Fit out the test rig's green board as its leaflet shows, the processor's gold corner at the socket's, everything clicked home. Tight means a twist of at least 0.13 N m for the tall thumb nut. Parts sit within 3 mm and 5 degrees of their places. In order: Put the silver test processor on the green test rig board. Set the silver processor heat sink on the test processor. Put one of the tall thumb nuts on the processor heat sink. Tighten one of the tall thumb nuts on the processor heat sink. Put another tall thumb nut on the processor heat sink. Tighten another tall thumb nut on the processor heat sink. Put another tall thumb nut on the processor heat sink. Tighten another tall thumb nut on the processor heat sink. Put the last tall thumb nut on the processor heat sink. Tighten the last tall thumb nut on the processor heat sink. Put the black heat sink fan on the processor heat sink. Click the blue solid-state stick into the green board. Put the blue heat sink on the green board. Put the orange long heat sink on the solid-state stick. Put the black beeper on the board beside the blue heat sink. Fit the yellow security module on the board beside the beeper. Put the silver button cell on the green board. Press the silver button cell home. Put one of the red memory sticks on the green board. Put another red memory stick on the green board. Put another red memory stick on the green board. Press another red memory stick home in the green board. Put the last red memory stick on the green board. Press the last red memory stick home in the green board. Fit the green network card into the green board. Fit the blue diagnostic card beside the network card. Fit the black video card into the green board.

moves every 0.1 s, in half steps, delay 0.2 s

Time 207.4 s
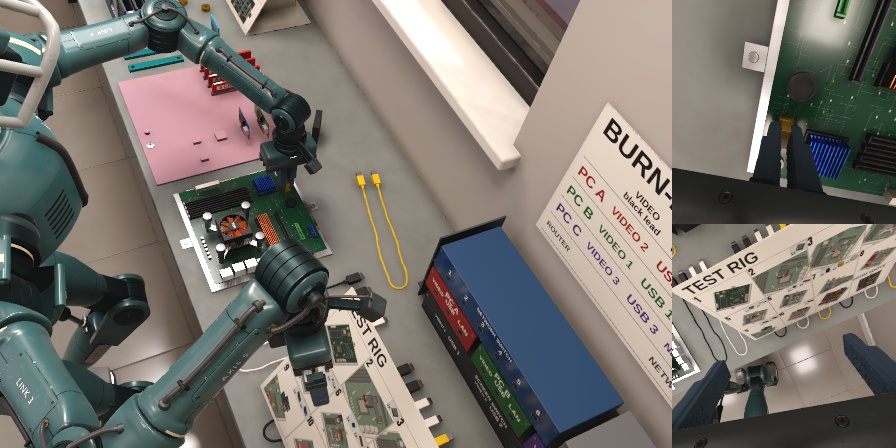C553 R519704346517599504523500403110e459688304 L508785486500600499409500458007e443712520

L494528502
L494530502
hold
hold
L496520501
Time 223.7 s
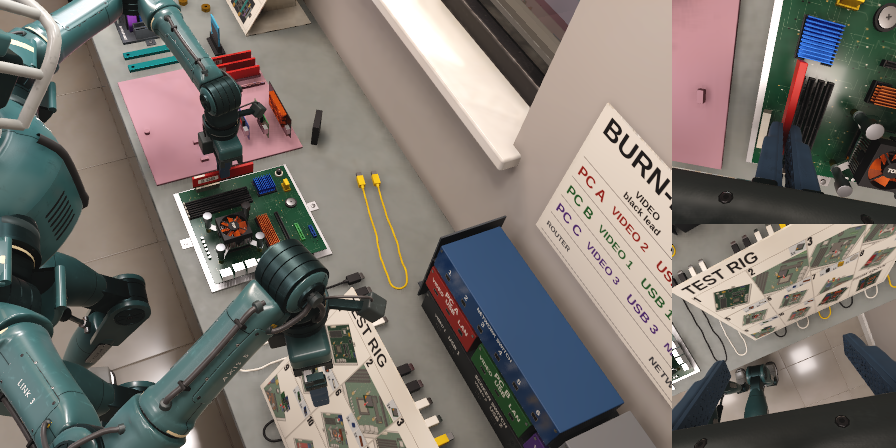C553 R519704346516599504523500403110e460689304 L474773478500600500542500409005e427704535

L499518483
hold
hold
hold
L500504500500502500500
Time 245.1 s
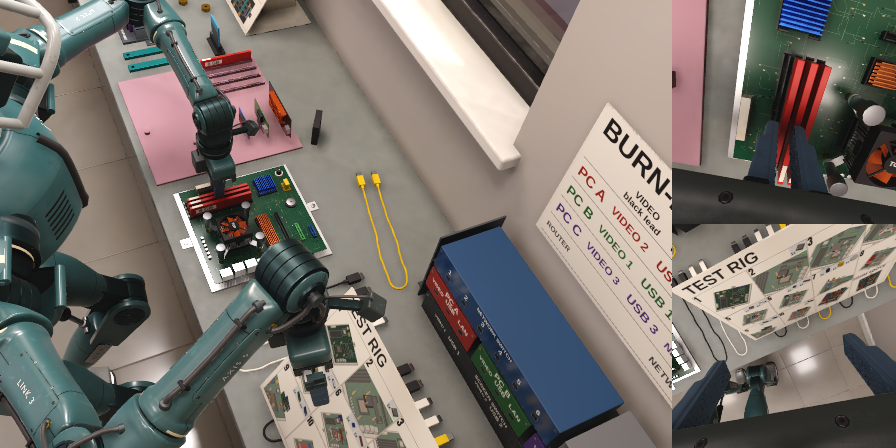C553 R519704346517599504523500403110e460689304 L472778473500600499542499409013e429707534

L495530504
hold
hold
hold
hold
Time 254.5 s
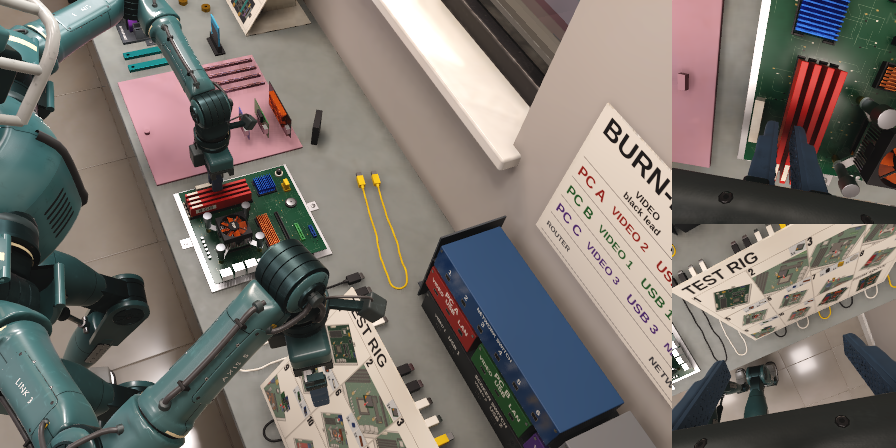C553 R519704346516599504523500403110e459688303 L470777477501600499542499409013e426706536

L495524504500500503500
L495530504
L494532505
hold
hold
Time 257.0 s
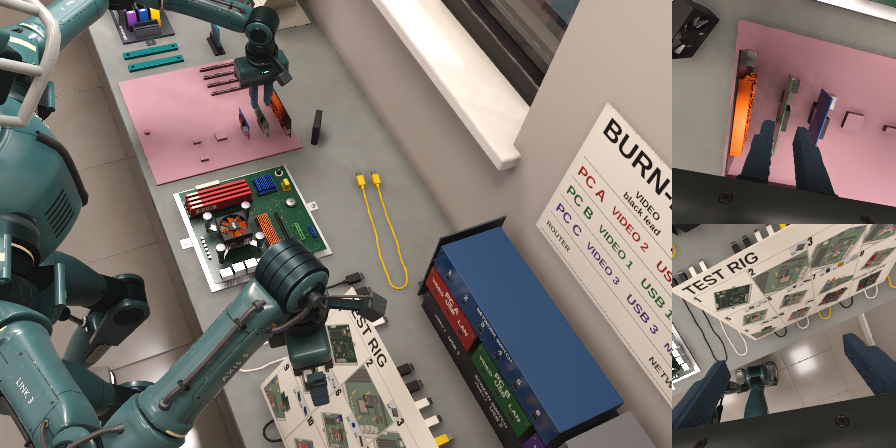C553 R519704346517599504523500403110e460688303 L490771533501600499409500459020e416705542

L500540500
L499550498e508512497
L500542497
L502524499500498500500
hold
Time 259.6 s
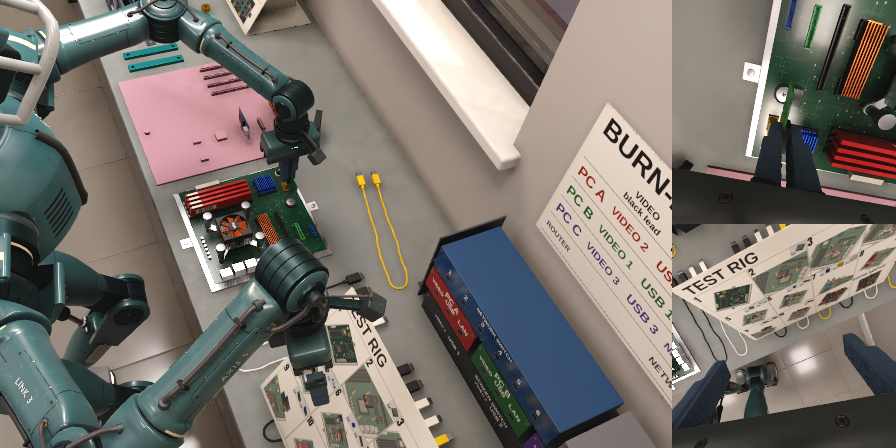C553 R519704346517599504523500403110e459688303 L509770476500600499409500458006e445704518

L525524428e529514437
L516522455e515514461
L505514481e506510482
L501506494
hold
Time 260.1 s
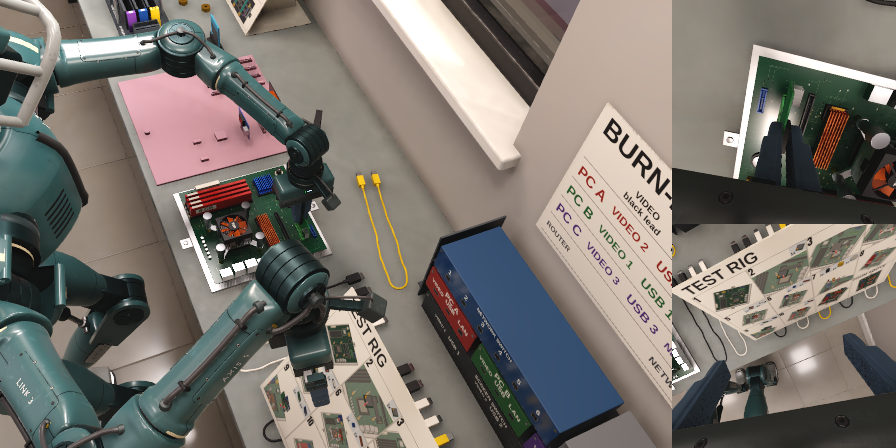C553 R519704346516599504523500403110e459688303 L515775456500600499409499458006e455707499

hold
L501504502
L501510502
L500516500
L500516500
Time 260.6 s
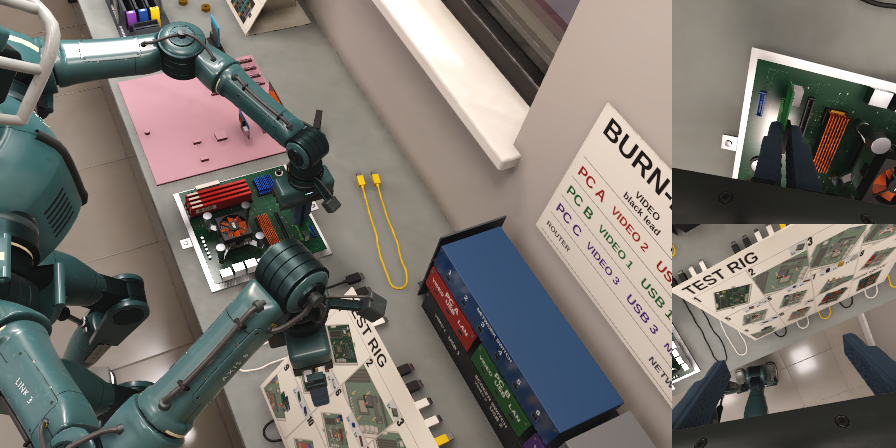C553 R519704346516599504523500403110e459688303 L515776455500600499409499458006e455708499

L500510500
hold
hold
L498510501
L497520502501500502500
L496528501
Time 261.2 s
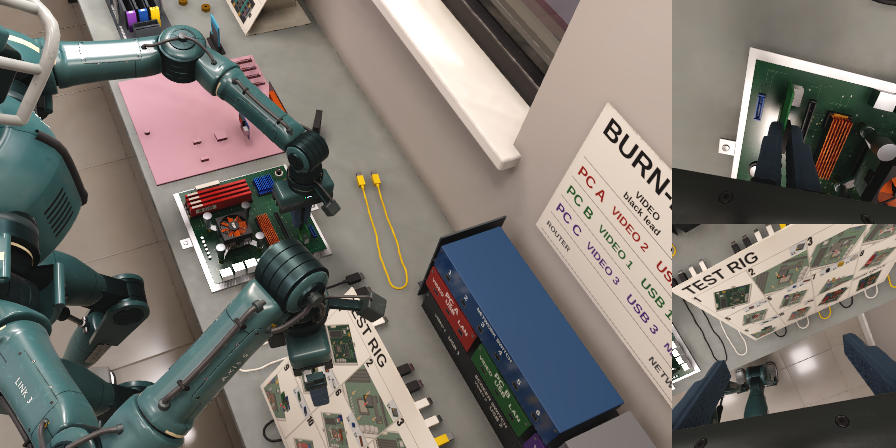C553 R519704346517599504523500403110e459688303 L515778455500600499409499458006e455710498

L494536502501500504500
L492544503
L492552503
L491552505
hold
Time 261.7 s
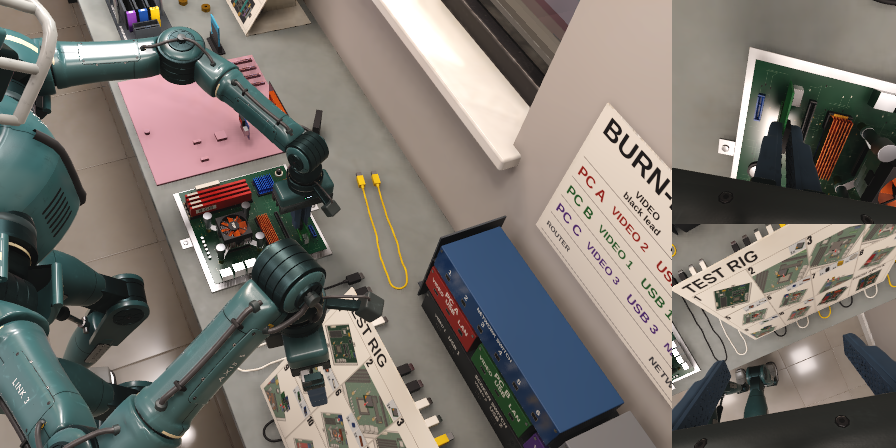C553 R518703346517598504523500403110e459688303 L515778455500600499409499458006e455710498

hold
L494538502
L496522501501500502500
L498508501
L500496500500500500500
L500492500
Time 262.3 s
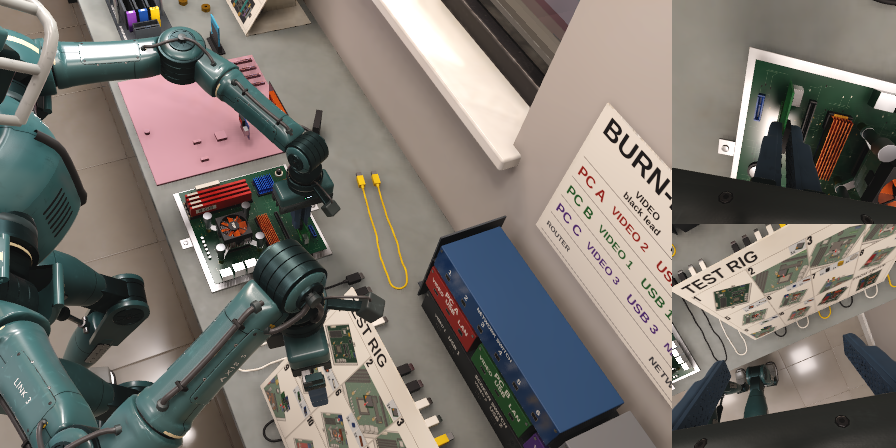C553 R519704346517599504523500403110e459688303 L515778455500600499409499458006e455711498

hold
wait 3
L500498500
hold
hold
hold
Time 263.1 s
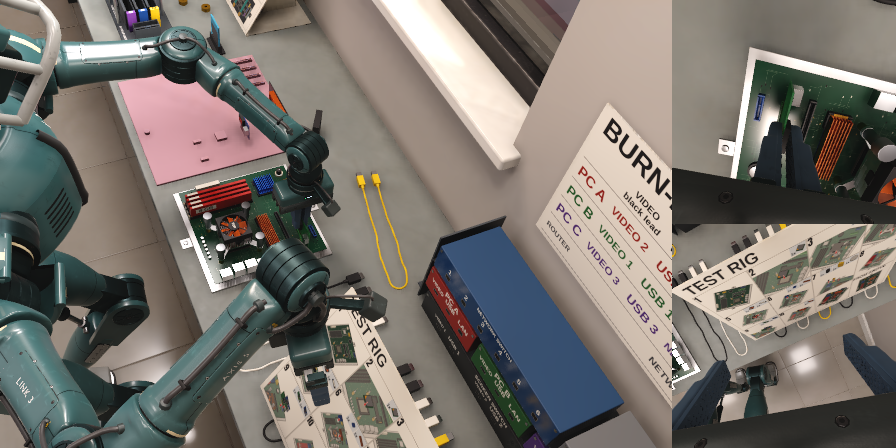C553 R519704346516599504523500403110e459688303 L515778455500600499409499458006e455711498

L500500500
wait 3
L500500500500500500510
L500500500500500500508
hold
hold
L500496500
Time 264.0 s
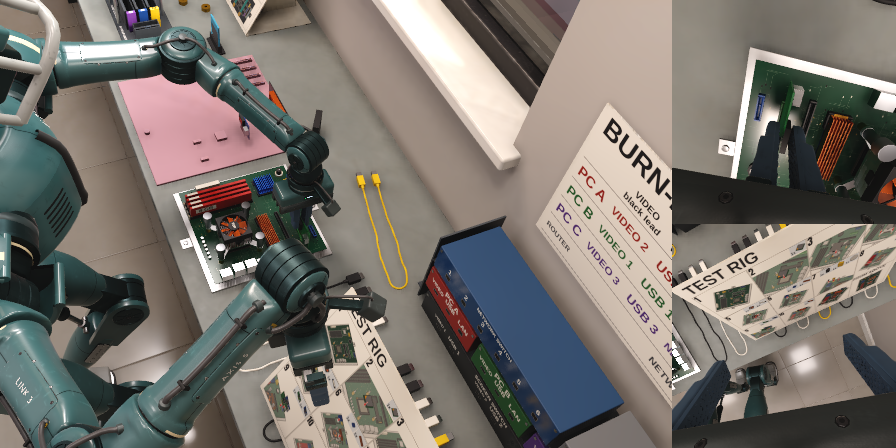C553 R519704346516599504523500403110e459688303 L516778455500600499409499458014e455711498

L498474501
L495456509
L485456532
L471468561500500500505
L457476592e453480590
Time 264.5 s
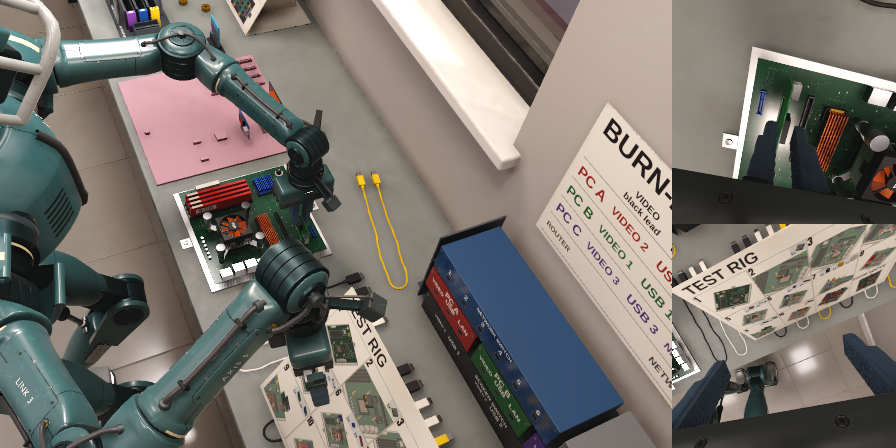C553 R519704346516599504523500403110e459688303 L515773456500600499409499458014e455708500

L446480613e437482602
L441486622e428482599
L439492624
L439494624
L440498625
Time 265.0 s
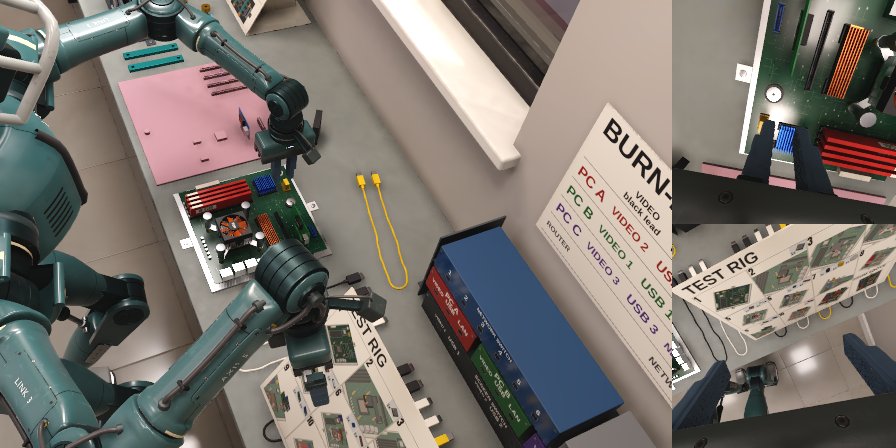C553 R519704346516599504523500403110e459688303 L504767480501600499409500458019e442703522

L440504625e411498564
L441508622
L446510613
L452518598
L467522569
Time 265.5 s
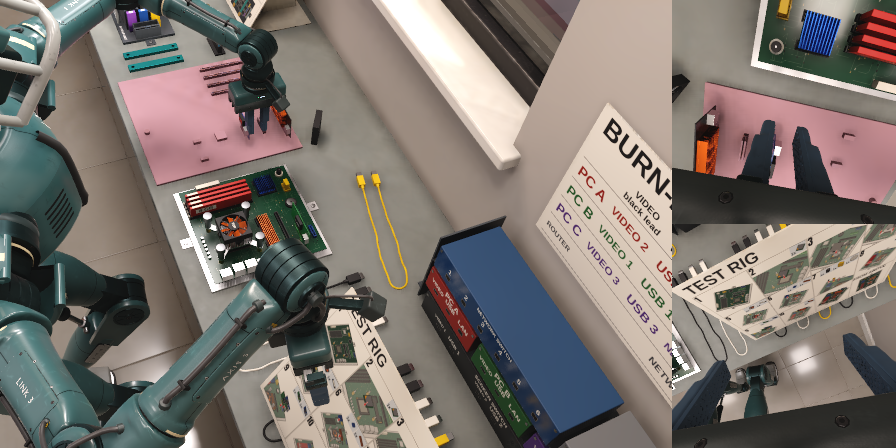C553 R519704346516599504523500403110e459688303 L488767512501600499409500458019e419703541

L481524540
L492516516
hold
hold
hold
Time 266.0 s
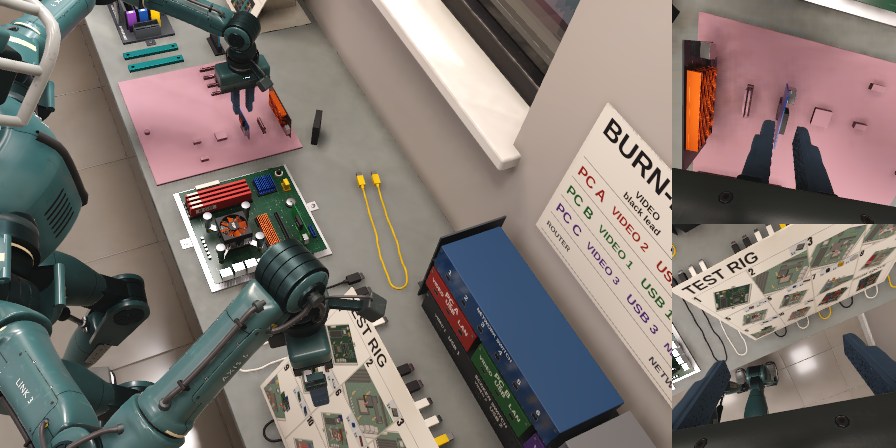C553 R519704346516599504523500403110e459688303 L480772528500600499409500458019e408706545

hold
L500520500
L500538500
L500546500
L502538499e506504498
L500522500
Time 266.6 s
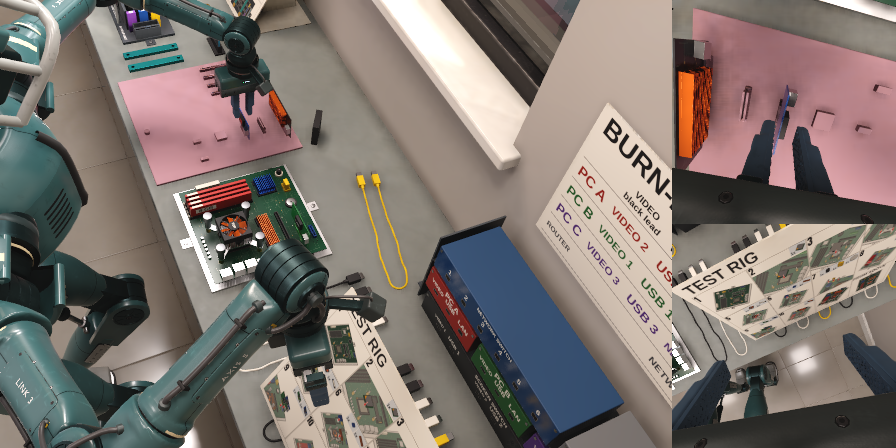C553 R519704346517599504523500403110e459688303 L480775528500600499409500458019e408707545

hold
L500500500
L500500500500502500481
hold
L500500500500500500500
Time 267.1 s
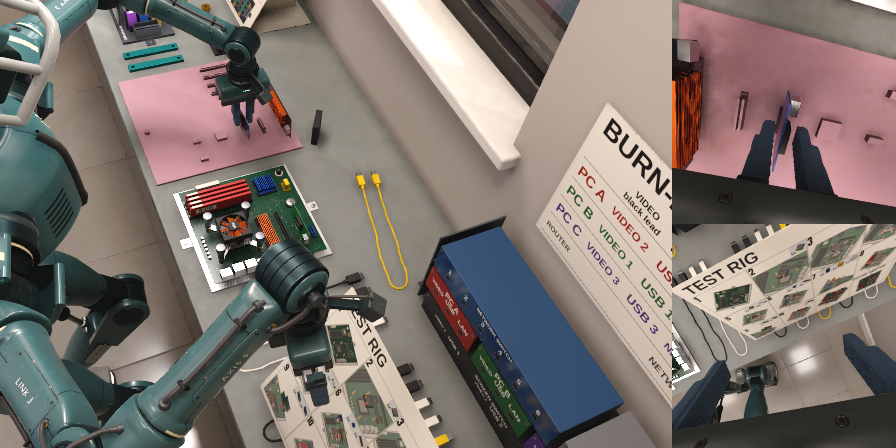C553 R519704346516599504523500403110e459688303 L481781528500600499409500458019e409708545

hold
hold
hold
L500480497
L505460491
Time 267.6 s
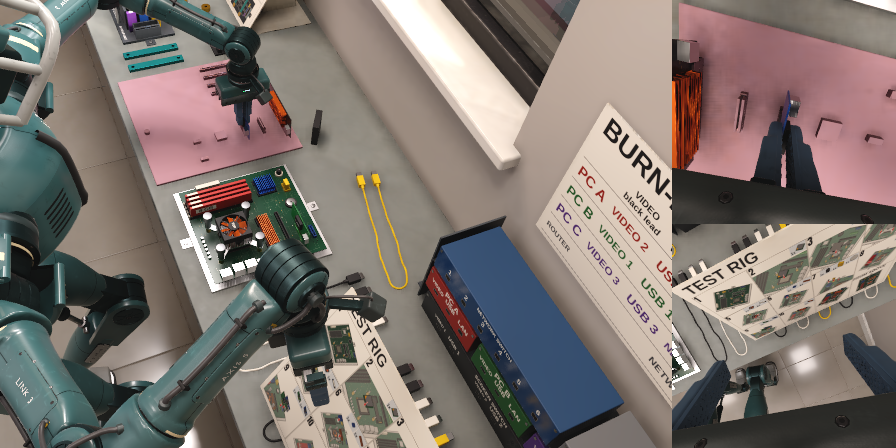C553 R519704346516599504523500403110e459688303 L481781528500600499409500458006e409708545

L518448468
L534448443
L550452415
L560458398
L564464390e588484447
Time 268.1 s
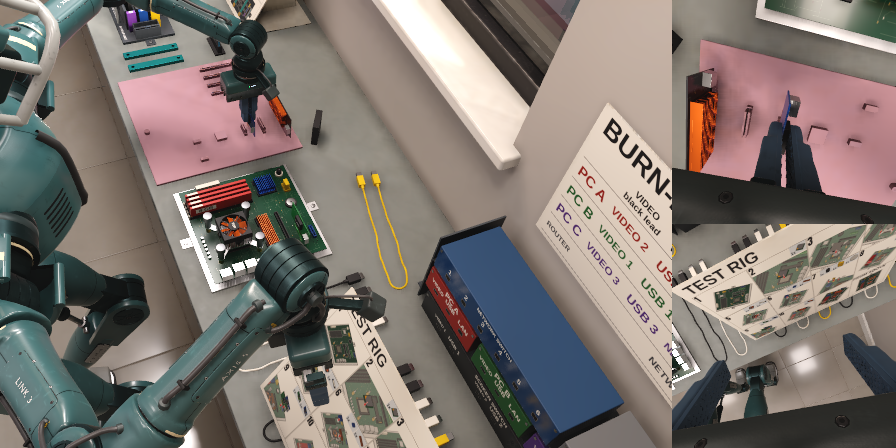C553 R519704346516599504523500403110e459688303 L485770520500600499409500458006e413705543

L565470388e585480439
L565478388e583484430
L566486386e581492422
L567490384
L567498384
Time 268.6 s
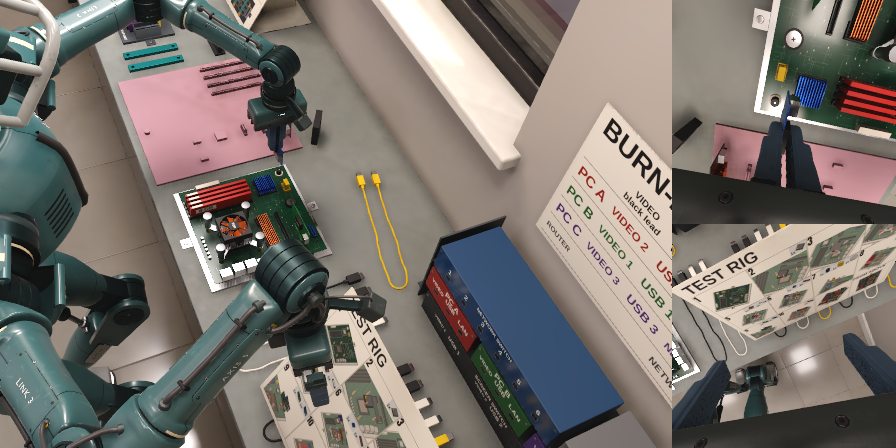C553 R519704346516599504523500403110e459688303 L502762491500600499409500458006e434701529

L564512390
L560524395
L549538416
L536548439e526524426
L521552468
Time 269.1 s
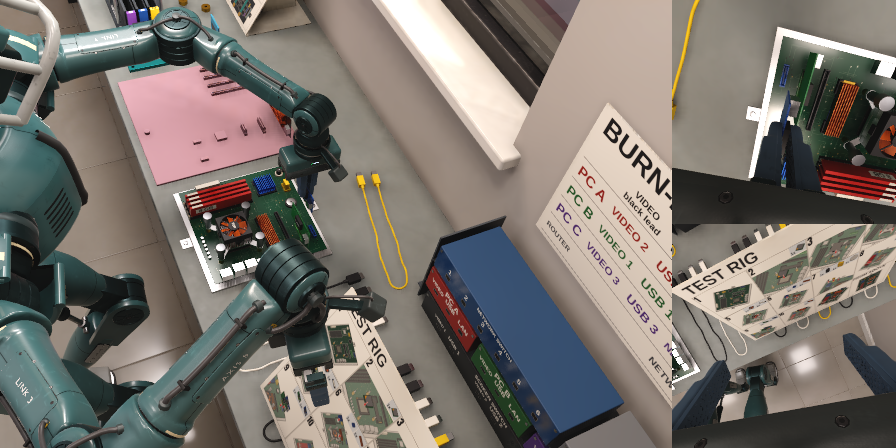C553 R519704346516599504523500403110e459688303 L518764462499600499409499458006e453704503

L509546488
L502530499
hold
hold
hold
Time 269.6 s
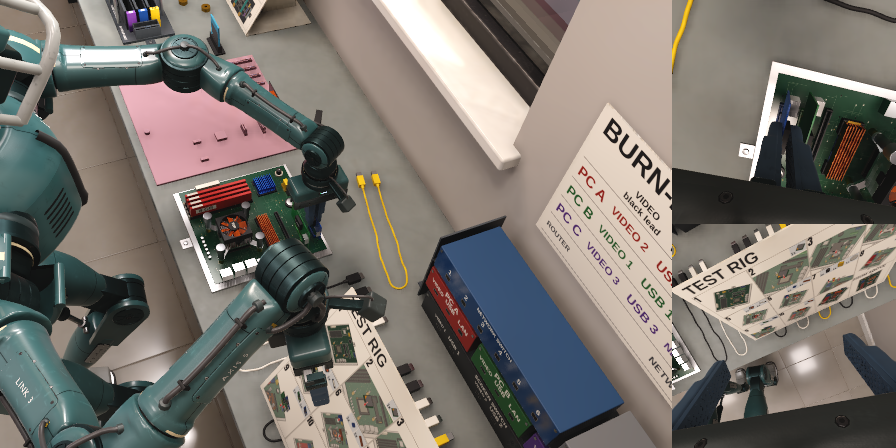C553 R519704346516599504523500403110e459688303 L522775456500600499409499458006e457710492

L501504502
L501508502
L500514500
L500516500
hold
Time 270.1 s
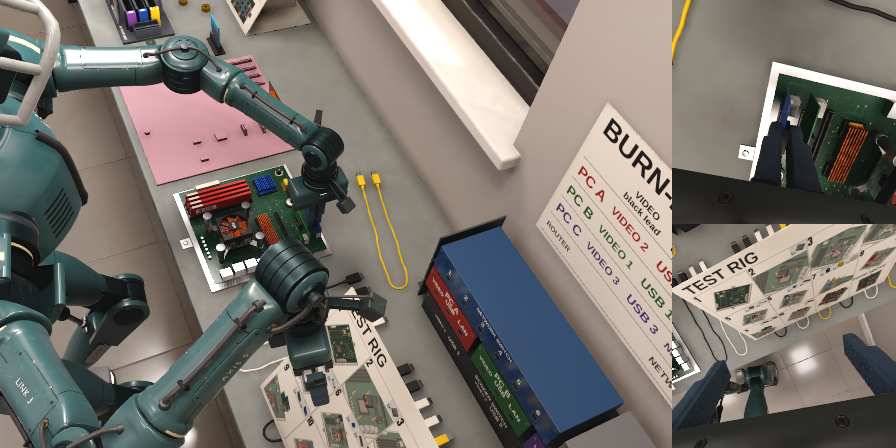C553 R519704346516599504523500403110e459688303 L522776456500600499409499458006e457711492

hold
hold
L498510501
L497518502
L496526501501500502500
L494534502
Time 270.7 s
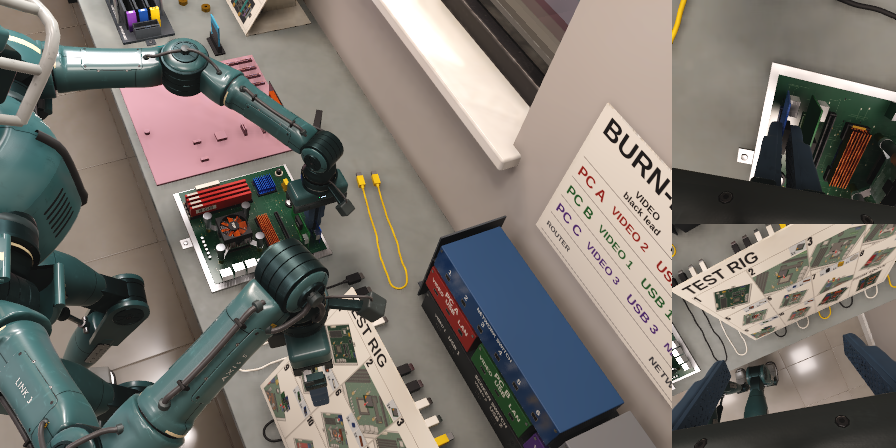C553 R519704346517599504523500403110e459688303 L522778456500600499409500458006e457712492

L494542502501500504500
L492550503
hold
hold
hold
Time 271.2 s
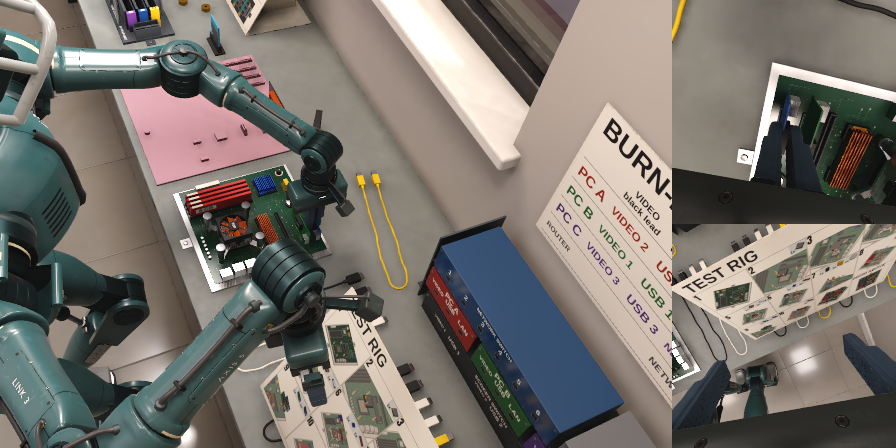C553 R518703346517598504523500403110e459688303 L522778456500600499409500458006e457712491

L494536502
L497522502500500503500
L498508501500500500500
L500496500
L500492500
hold
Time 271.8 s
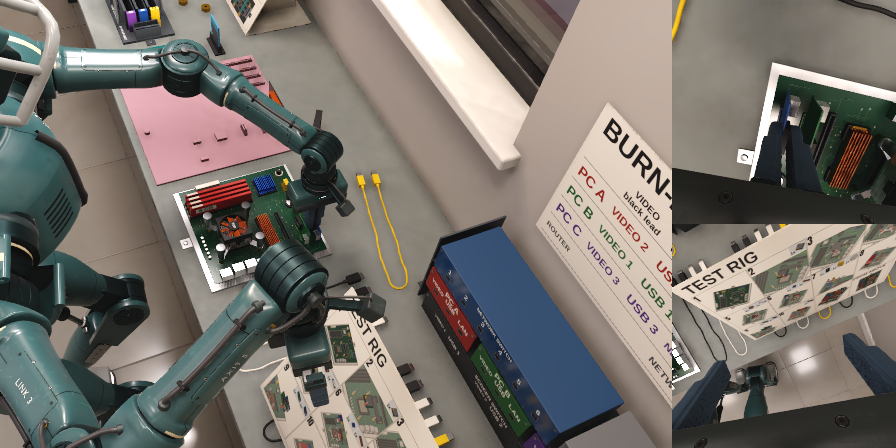C553 R519704346516599504523500403110e459688303 L522778456500600499409499458006e457712492

hold
L500498500
hold
hold
hold
L500500500
hold
hold
hold
L500500500500500500510
L500500500500500500508
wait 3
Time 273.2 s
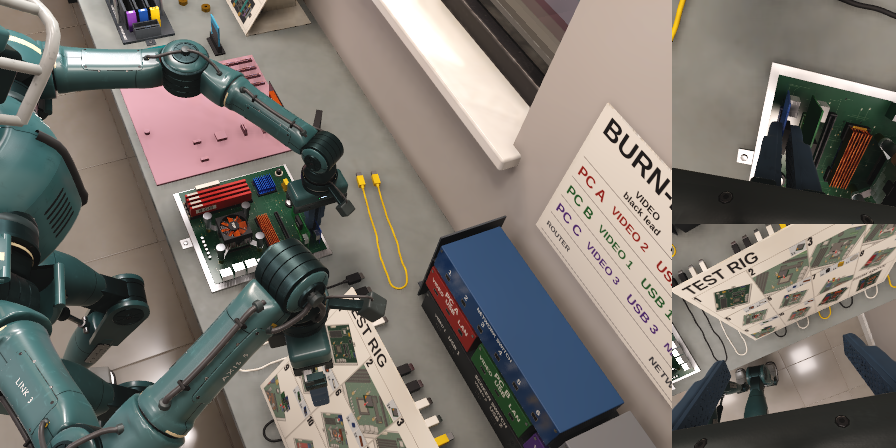C553 R519704346516599504523500403110e459688303 L522778456500600499409499458006e457712492

hold
hold
hold
L500494503
L497474510
L494454522
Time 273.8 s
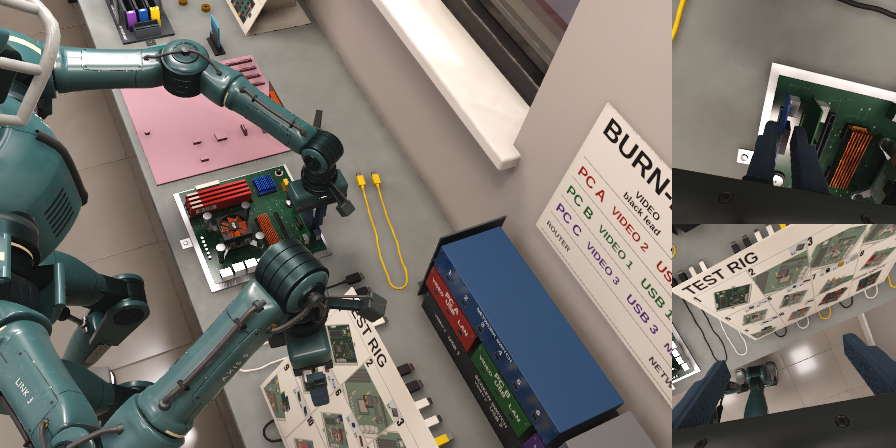C553 R519704346516599504523500403110e459688303 L522778456500600499409499458014e457712492

L486446554
L478452586500500500511
L469464613e460476592
L466474625e453480592
L465482631e446488587
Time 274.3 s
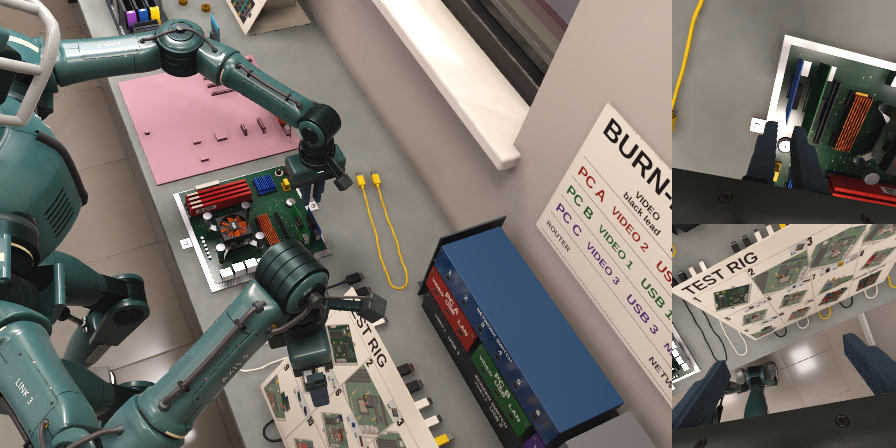C553 R519704346516599504523501403110e459688303 L520768467500600499409500458016e454707503

L465488631e440492579
L465494634e441498571
L465500634e444502561
L464502632e443502554
L464508629e449504545
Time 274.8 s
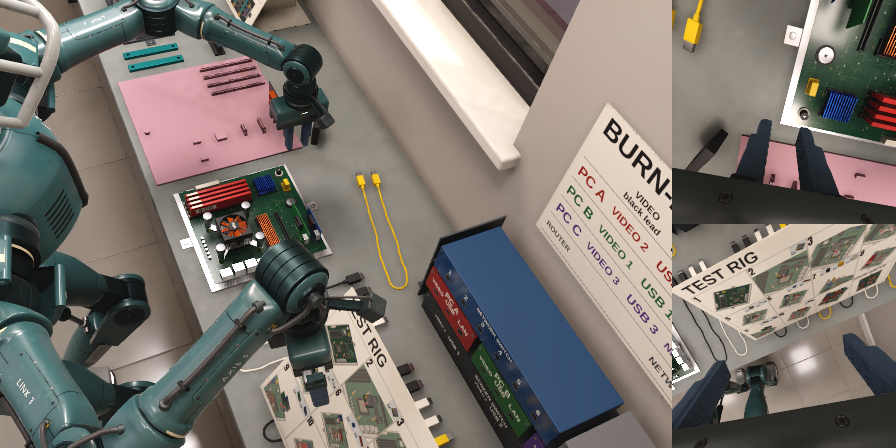C553 R519704346516599504523500403110e460689304 L511763500501600499409500458025e439704525

L468510619e460502534
L473514602
L481518573
L487518545
L495512519
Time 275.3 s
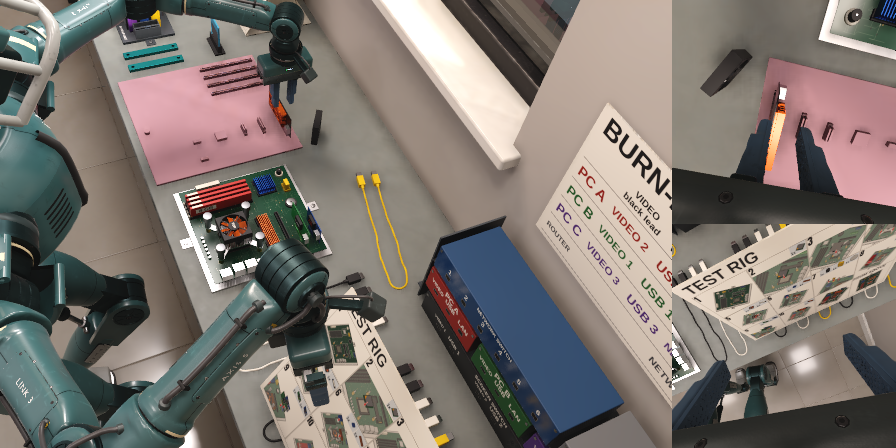C553 R519704346516599504523500403110e459688303 L502765532501600499409500458025e427705536

hold
hold
hold
hold
L500522500
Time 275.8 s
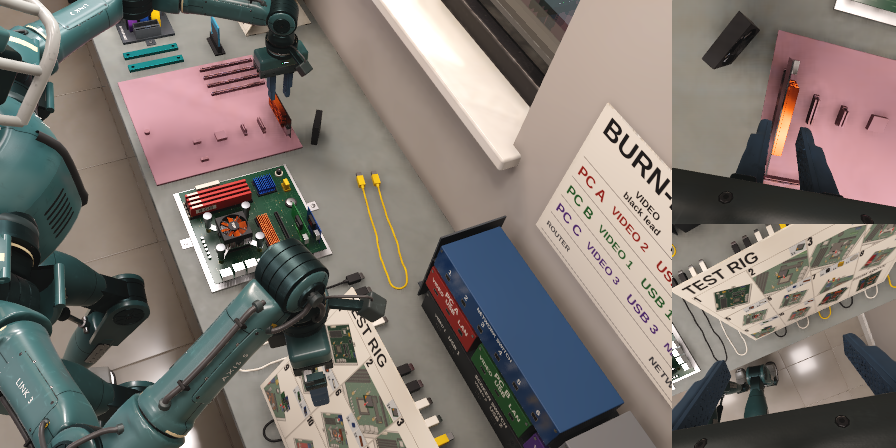C553 R519704346516599504523500403110e459688303 L501768538501600499409500458025e425706537

L500542500
L500552500
L502542499
L500526500
hold
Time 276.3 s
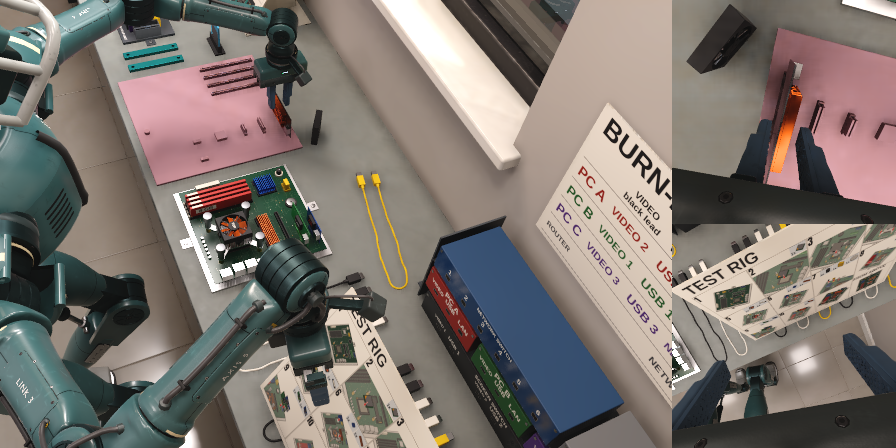C553 R519704346516599504523500403110e459688303 L501776538500600499409500458025e426709536

hold
L500500500500500500475
hold
hold
hold
hold
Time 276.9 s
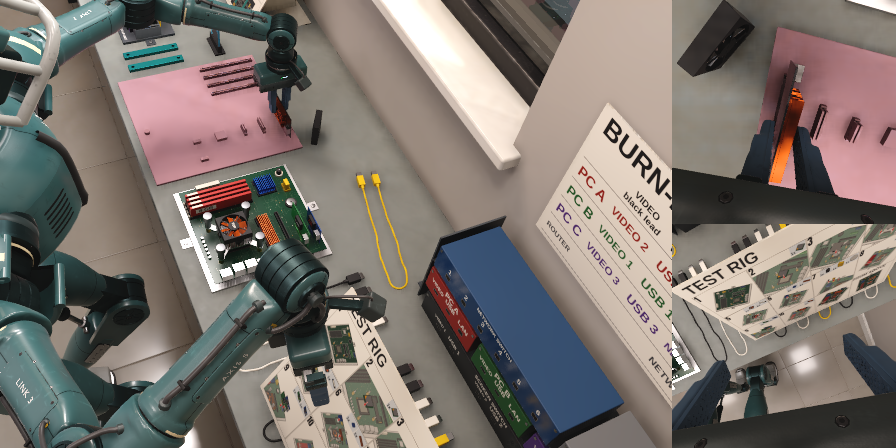C553 R519704346516599504523500403110e459688303 L501778538501600499409500458015e426711536

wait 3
L499480496
L501462489
L502452463
L502454435e506474498
L508456405e513474490
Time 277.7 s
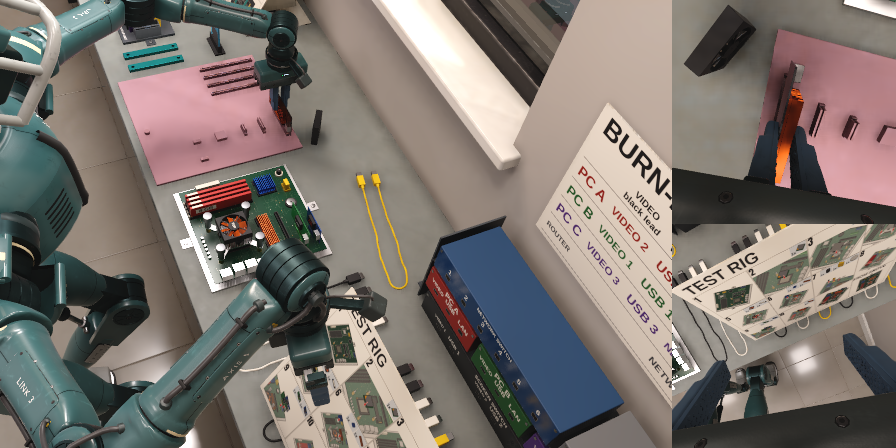C553 R519704346516599504523500403110e459688303 L501774537501600499409501458013e426710536

L510458386e521476484
L509464374e530484477
L509466371e535480470
L508476370
L510480370
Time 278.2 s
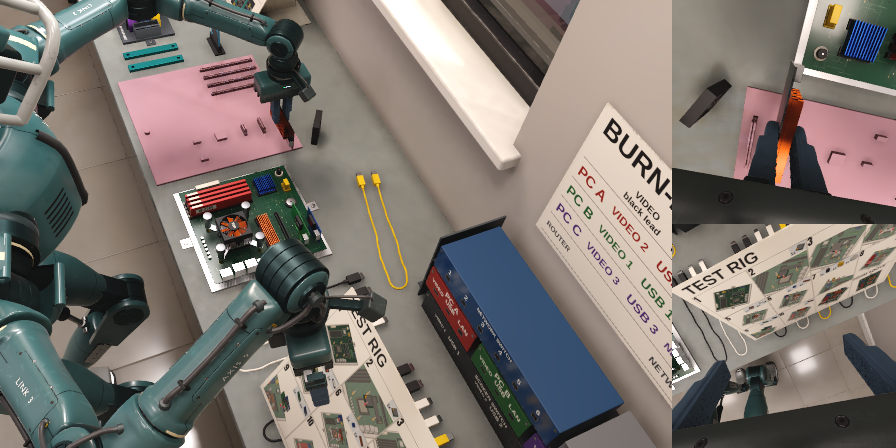C553 R519704346516599504523500403110e459688303 L502763513501600499409500458013e430704533

L510488370
L509494369498500501500e553492438
L507506373
L507518383
L506534407
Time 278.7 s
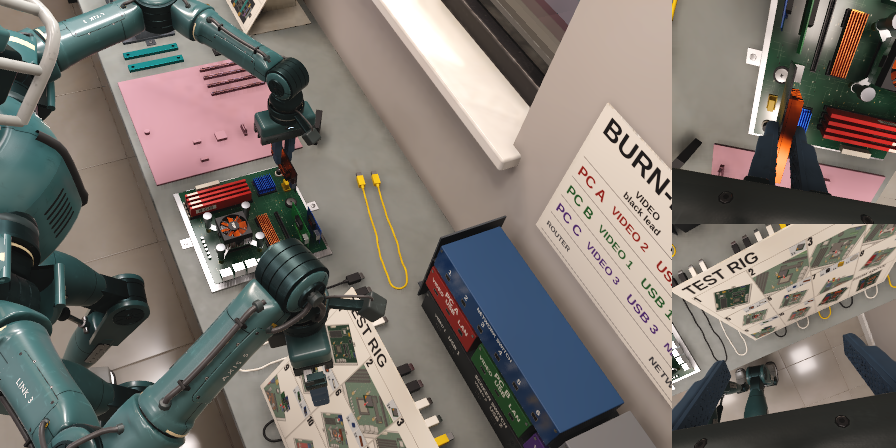C553 R519704346516599504523500403110e459688303 L505759479500600499409499458013e442701521

L506544432
L503548465
L501544484
L500526497
L500510500
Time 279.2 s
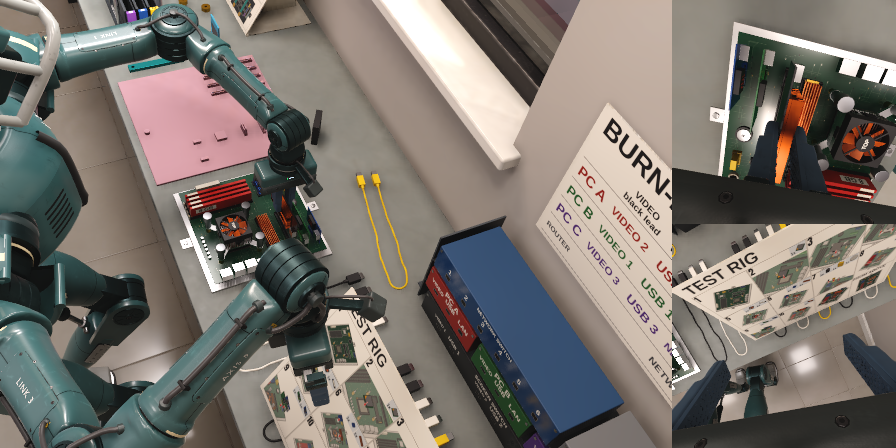C553 R519704346516599504523500403110e459688303 L506768457499600499409499458013e451706508

hold
hold
L500504500
L500508500
L500514500e500500500
Re499498498 L500516500
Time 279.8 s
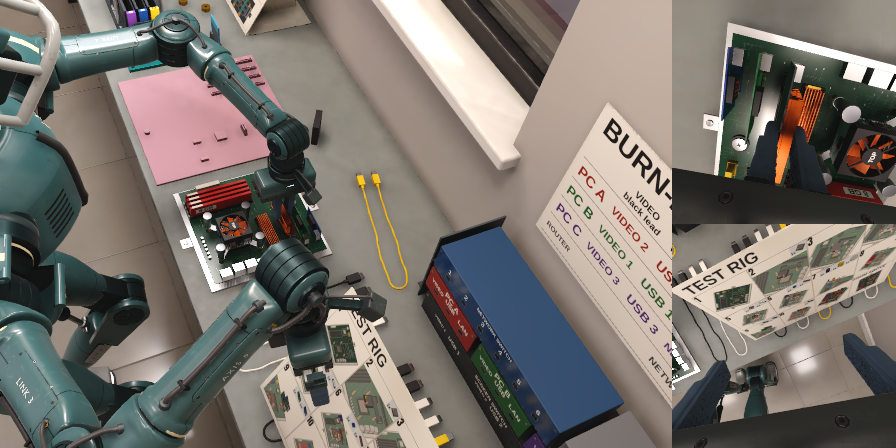C553 R519704346516599504523500403110e459688303 L506772457499600499409499458013e451708507

hold
L500502500
hold
hold
L498508501
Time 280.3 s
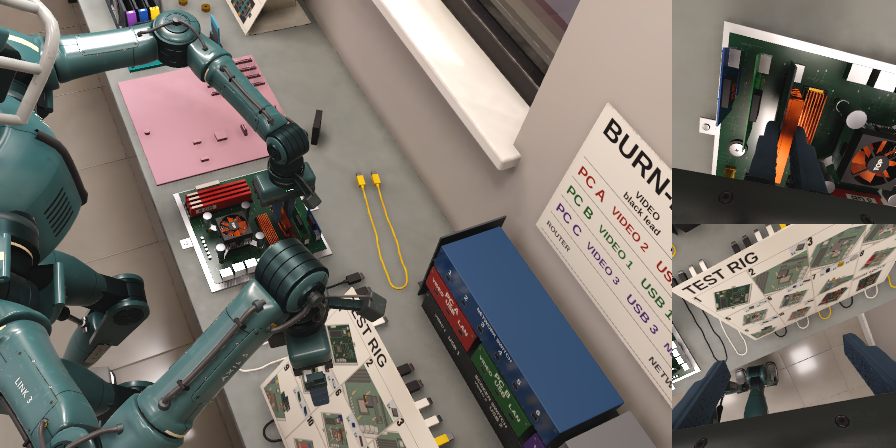C553 R519704346517599504523500403110e459688303 L506775456499600499409499458013e452708507

L497516502501500502500
L495524504
L495534504
L492542503501500504500
L491548505
L491550505
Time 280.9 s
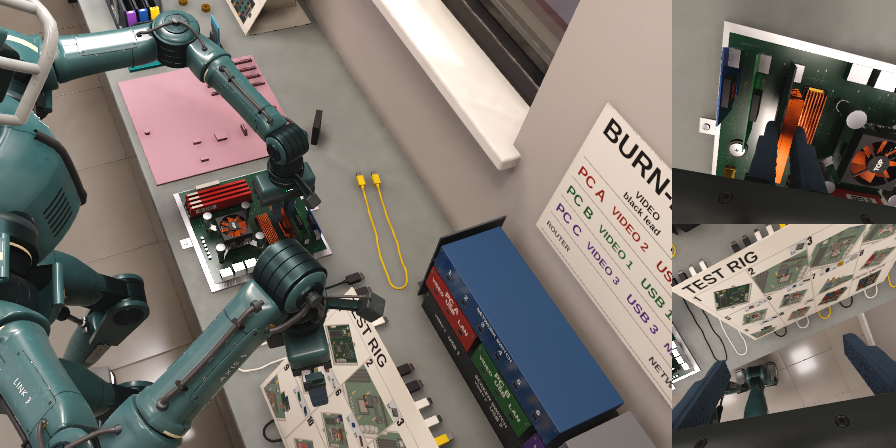C553 R519703346517598504523500403110e459688303 L506775456500600499409499458013e452708507

hold
hold
L495534504
L497522502501500502500
L498508501
L500496500500500500500
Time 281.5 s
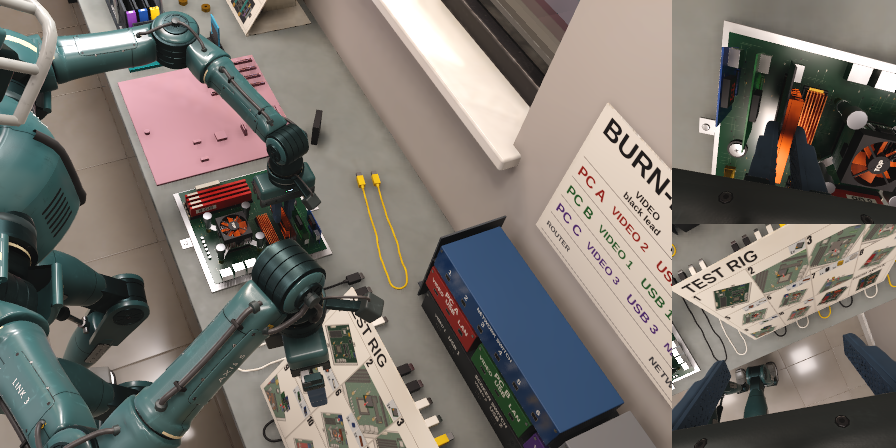C553 R518704346517598504523500403110e459688303 L506775457500600499409499458013e452709507

L500492500
hold
hold
L500498500
hold
hold
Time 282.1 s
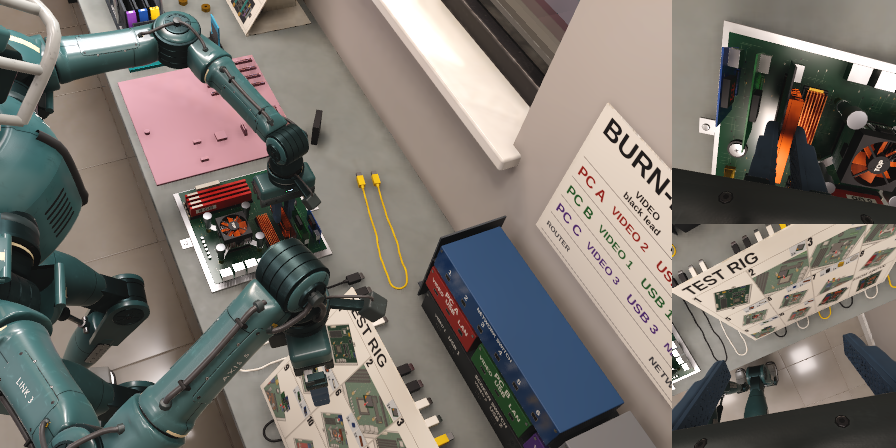C553 R519704346516599504523500403110e459688303 L506775457500600499409499458013e451709507

hold
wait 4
L500500500500500500510
L500500500500500500507
hold
hold
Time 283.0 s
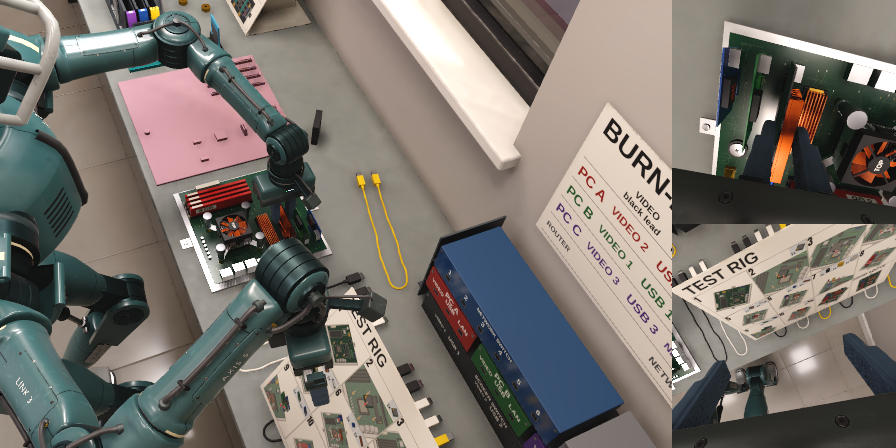C553 R519704346516599504523500403110e459688303 L506775457500600499409499458022e451709507

L500496500
L498472501
L492446506
L472428519
L452420532500500500530
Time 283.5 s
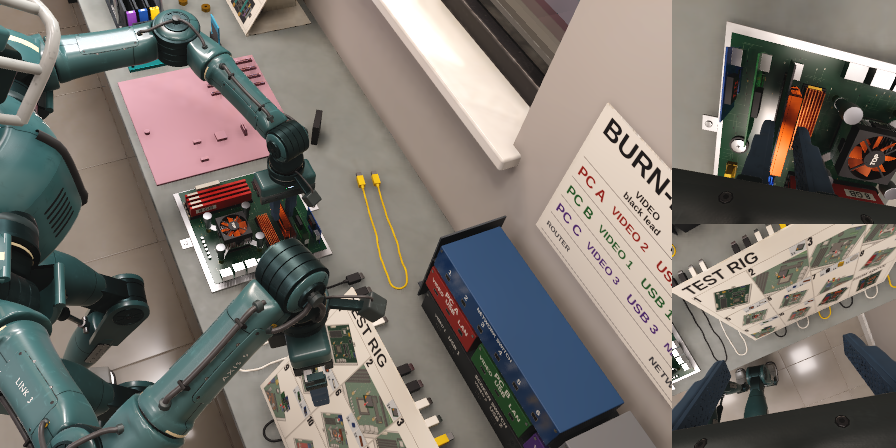C553 R519704346516599504523500403110e459688303 L506771457500600499409499458020e451708507

L433414547e452450568
L422414553
L425428551
L435446543
L453468531
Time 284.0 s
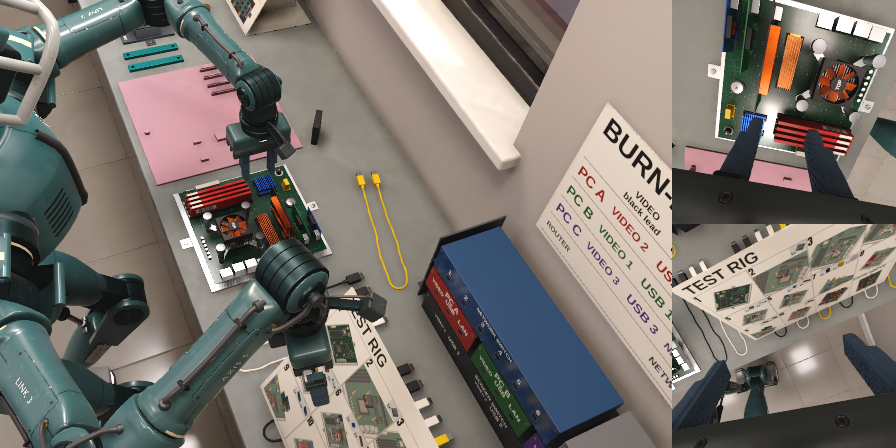C553 R519704346516599504523501403110e459688303 L491750467501600499409500458046e442697521

L470482521
L485486509
L495478504
L500466500
L500462500
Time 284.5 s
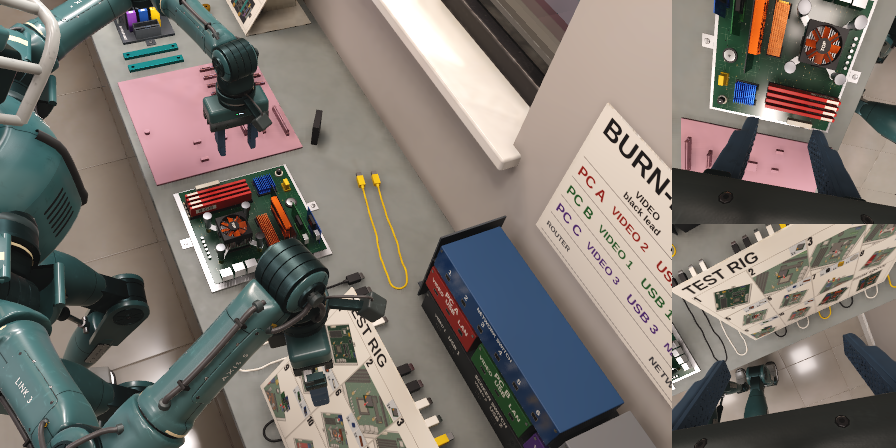C553 R519704346516599504523500403110e459688303 L482743473500600499409500459050e433693530

L500476500
L500492500
hold
hold
hold
